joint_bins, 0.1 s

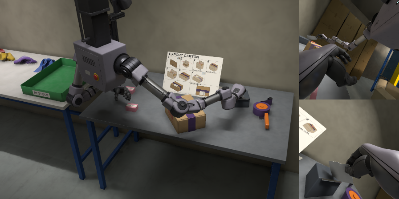R joints 17 51 70 124 -27 -76, 633 -558 940, 75 14 -65, 64 12 76, 0, tips 15 41 124, 21 54 125, 5 52 125, -12 41 57, -27 38 52. L joints -31 0 131 99 -105 -15, 112 14 920, -74 -64 -19, -53 73 -43, 51, tips 15 -14 124, 23 -79 125, 5 -80 125, -14 -80 122, -35 -80 109. Torso joints 424. Base. Camera -964 -1469 2043, 57 63 -54, 71 -70 -7

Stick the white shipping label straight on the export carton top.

128 128 128 128 128 128 0 128 128 128 128 128 128 128 128 128 128 128 128 128 128 128 128 128 128 128 128 128 135 128 128 128 128 128 128 128 128 128 128 128 128 128 128 128 128 128 128 128
